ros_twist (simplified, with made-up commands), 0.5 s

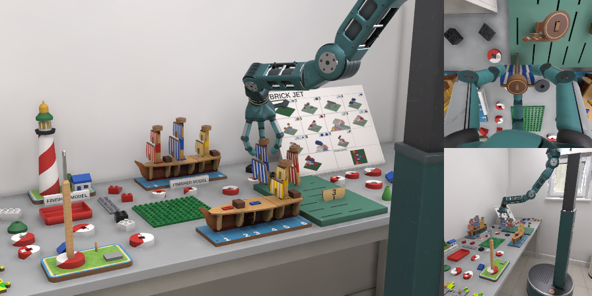R 532 184 896, 2 -12 -99, -95 30 -6, 52, tips 0 -34 152, 30 17 152, -30 17 153. Base. Camera -1090 768 1342, 93 -26 -25, -27 -96 1

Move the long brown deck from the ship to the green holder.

twist: {linear: {x: -0.002, y: 0.007, z: 0.039}, angular: {x: 0.00, y: 0.00, z: 0.00}}
gripper: {position: 0.048}
thumb: {thumb_x: 0.000, thumb_y: 0.004, thumb_z: 0.000}
index: {index_x: -0.005, index_y: -0.003, index_z: 0.000}
middle: {middle_x: 0.005, middle_y: -0.004, middle_z: -0.002}
cmd_vel: {linear: {x: 0.000, y: 0.000}, angular: {z: 0.000}}
